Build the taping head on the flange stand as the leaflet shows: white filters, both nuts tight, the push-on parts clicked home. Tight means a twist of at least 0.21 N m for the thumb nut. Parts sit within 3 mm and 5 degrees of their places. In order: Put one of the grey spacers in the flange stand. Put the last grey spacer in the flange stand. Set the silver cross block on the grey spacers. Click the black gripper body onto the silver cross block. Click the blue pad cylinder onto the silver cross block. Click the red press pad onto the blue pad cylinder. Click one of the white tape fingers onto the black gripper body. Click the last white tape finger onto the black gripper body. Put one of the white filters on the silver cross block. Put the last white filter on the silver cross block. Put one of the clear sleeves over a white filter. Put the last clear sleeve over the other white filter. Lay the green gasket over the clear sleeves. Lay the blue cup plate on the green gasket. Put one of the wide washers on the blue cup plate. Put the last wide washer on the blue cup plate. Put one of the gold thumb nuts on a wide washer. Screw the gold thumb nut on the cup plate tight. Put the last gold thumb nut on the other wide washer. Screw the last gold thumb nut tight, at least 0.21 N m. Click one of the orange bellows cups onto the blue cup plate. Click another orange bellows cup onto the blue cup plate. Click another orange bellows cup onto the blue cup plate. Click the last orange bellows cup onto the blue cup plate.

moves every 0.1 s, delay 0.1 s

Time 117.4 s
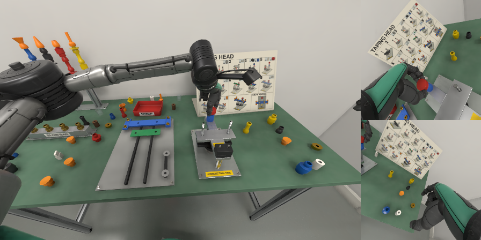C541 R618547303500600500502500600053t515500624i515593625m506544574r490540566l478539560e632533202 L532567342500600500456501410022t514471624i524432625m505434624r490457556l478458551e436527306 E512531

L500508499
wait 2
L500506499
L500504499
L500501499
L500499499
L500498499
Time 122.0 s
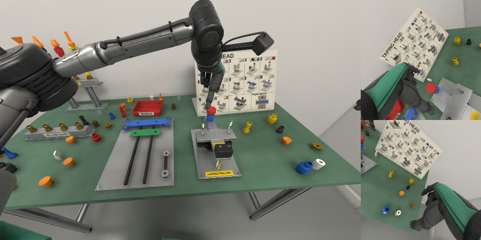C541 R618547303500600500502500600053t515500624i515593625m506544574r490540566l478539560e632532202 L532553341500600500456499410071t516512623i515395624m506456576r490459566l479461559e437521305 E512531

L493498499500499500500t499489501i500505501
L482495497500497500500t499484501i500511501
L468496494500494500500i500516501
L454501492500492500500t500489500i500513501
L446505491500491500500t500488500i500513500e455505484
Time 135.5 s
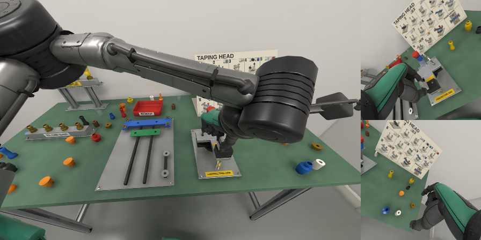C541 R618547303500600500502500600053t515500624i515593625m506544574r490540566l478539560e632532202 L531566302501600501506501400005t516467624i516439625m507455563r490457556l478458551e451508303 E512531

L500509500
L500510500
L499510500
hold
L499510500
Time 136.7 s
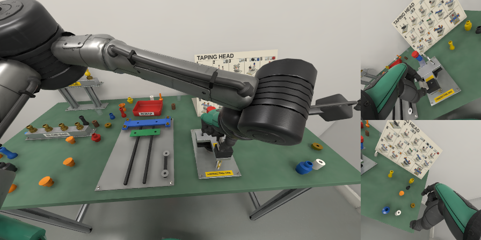C541 R618547303500600500502500600053t515500624i515593625m506544574r490540566l478539560e632532202 L531566302500600501506501400005t515467624i515439625m507455563r490457556l478458551e451508303 E512531

hold
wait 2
Lt502480493i503520493
L500499500t501500500i500501500
Lt500501500i500499500
L500500500t500501500i500499500
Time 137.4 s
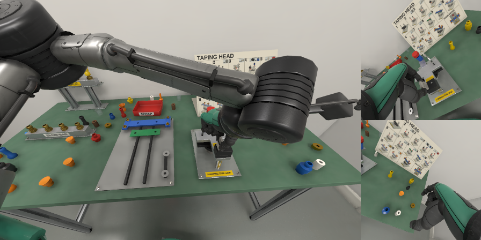C541 R618547303500600500502500600053t515500624i515593625m506544574r490540566l478539560e632532202 L531565302500600501506501400008t515469624i515437626m507455563r490457556l478458551e451508303 E512531

Lt500501499i500498499
Lt500502499i500498499
Lt500507500i500493500m500501504r500502503l500501502
Li500495500r500503504l501503503
Lt500504501m500502508r500502506l500502505
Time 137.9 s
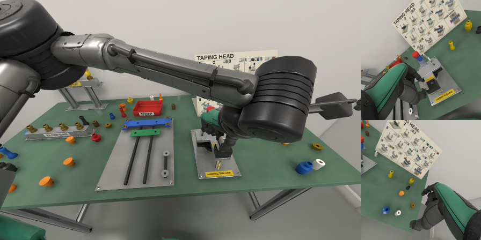C541 R618547303500600500502500600053t515500624i515593625m506544574r490540566l478539560e632532202 L531566302500600500506500400014t515474624i515432625m507456565r490458557l478459552e451508303 E512531

Lm500501507l500501503
L500498500t501502500i500498500m499500506r500500503l500500502
L500489500m500500502r500500502l501500502
L500478502t500501500m500499502r500500502
L501471513500499501500r500500502
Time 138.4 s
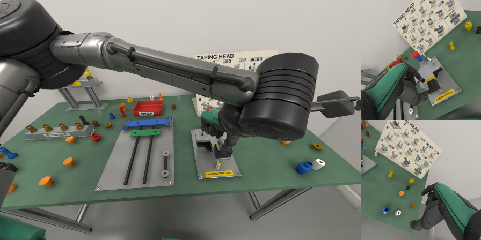C541 R618547303500600500502500600053t515500624i515593625m506544574r490540566l478539560e632532202 L531563302500600500505500400019t515478624i515429625m506457573r490460563l479461557e450507302 E512531

L502469526500497502500r500500502l500500502e497489495
L503475539500496502500r500500502e498491496
L504482547500495502500
L504489551500495501500
L504494551500495501500
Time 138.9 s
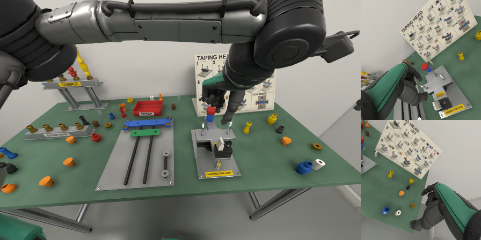C541 R618547303500600500502500600053t515500624i515593625m506544574r490540566l478539560e632532202 L533549323497600499513500401020t515477624i515429625m507456574r490460566l479461559e451505301 E512531

L504499552500495502500
L504504552500495502500e516506502
L505512551501496502500e518508502
L504519548501496501500
L504528543500495501500
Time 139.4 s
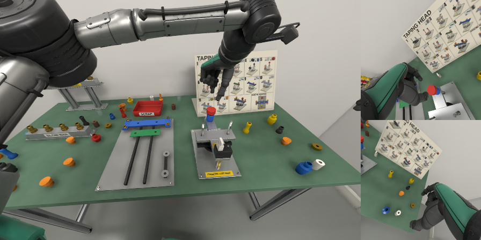C541 R618547303500600500502500600053t515500624i515593625m506544574r490540566l478539560e632533202 L534552347494600498520499402020t515477624i515429625m507456574r490460566l479461559e460509303 E512531

L503536538500495501500
L503544529501495502500
L502549520501495502500
L502550512501496501500e514523503
L501547508500496501500e512520501
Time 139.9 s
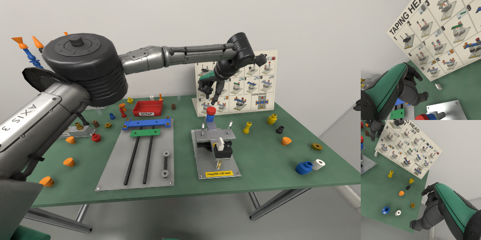C541 R618547303500600500502500600053t515500624i515593625m506544574r490540566l478539560e632532202 L535575364491600497530500404020t515477624i515429625m507456574r490460566l479461559e469522304 E512531

L501538504500497501500
L501527501500498501500
L500513499
L500504499
hold
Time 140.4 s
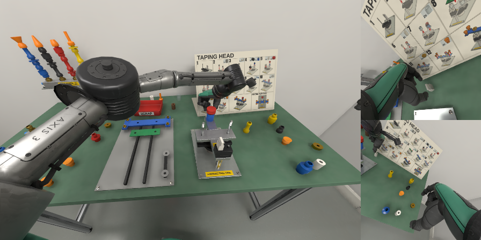C541 R618547303500600500502500600053t515500624i515593625m506544574r490540566l478539560e632532202 L536586365490599496533499406020t515477624i515429625m507456574r490460566l479461559e472527304 E512531

hold
L498506500
L497512500
L497515500500499500500
L498515500
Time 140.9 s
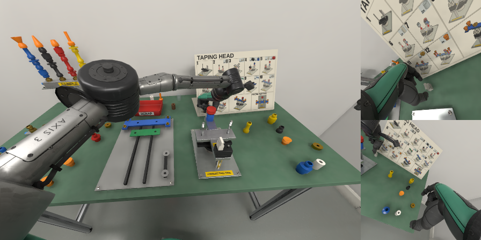C541 R618547303500600500502500600053t515500624i515593625m506544574r490540566l478539560e632532202 L535591365490599496533500406020t515477624i515429625m507456574r490460566l479461559e472529305 E512531

L499513500
L500512499
L500507499
hold
hold
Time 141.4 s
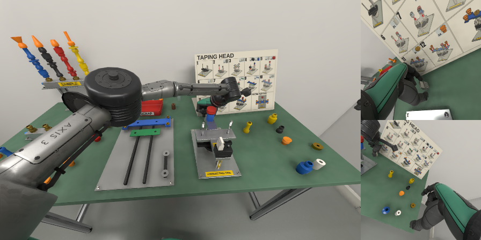C541 R618547303500600500502500600053t515500624i515593625m506544574r490540566l478539560e632532202 L535595365490599496533500406020t515477624i515429625m507456574r490460566l479461559e472532305 E512531

L499500500500502500500t500497500i500501500
L498501501500503500500t500495500i500504500
Lt500495500
Lt500495500
Lt500496500i500504500
Lt500496500
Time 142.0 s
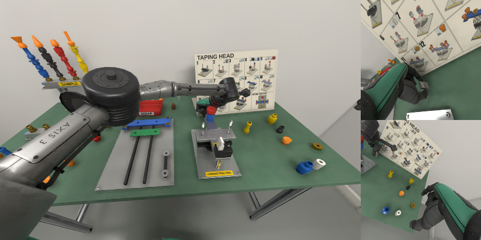C541 R618547303500600500502500600053t515500624i515593625m506544574r490540566l478539560e632532202 L534596365490599496531500405011t515471624i515433625m507456574r490460566l479461559e471532305 E512531

Lt500496500i500504500
L500500500t500496500i500504500
Lt500496500i500504500
Lt501493498i501506498
Lt502481492i503518493m500500497r500500497l500500498
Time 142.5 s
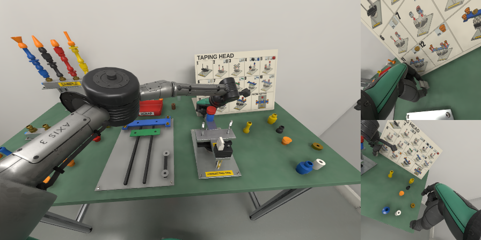C541 R618547303500600500502500600053t515500624i515593625m506544574r490540566l478539560e632532202 L534596365490599496531500405006t515467625i516436625m507456574r490460566l479461559e471532305 E512531

Lt503469486i505529487l501500497
Lt504468484i506531485m500500497r500500497
Lt504469485m500500497r500500497l501499497
L500497500i505531485m500500497r500500497
L500487500500501500500m500500497l500500498
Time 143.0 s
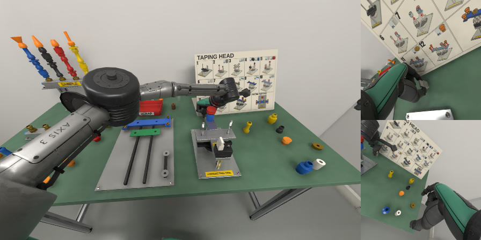C541 R618547303500600500502500600053t515500624i515593625m506544574r490540566l478539560e632532202 L534596365490599496531500405004t515465623i515437625m507456569r490460561l479460555e471532305 E512531

L501474499m500500497r500500497l500500498e498485499
L505460494500503500500e498478498
L509451488500504500500m500500497r500499497l500499498e498476497
L514450481500504500500e500476495
L517453474500505500500i505532485m500500497l500499498e504475494
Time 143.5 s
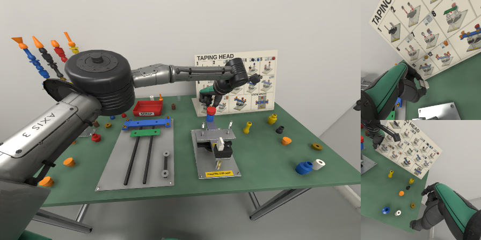C541 R618547303500600500502500600053t515500624i515593625m506544574r490540566l478539560e632532202 L539573359490599497525500403003t515465623i516437625m507456565r490459557l479459552e470522304 E512531

L519458466500505500500m500499498r499499499
L518462460500504500500
L515468454500504500500
L511472451500505500500t505470486m500500499r500499499l500499500e499482494
L505477448499505500500e495481494
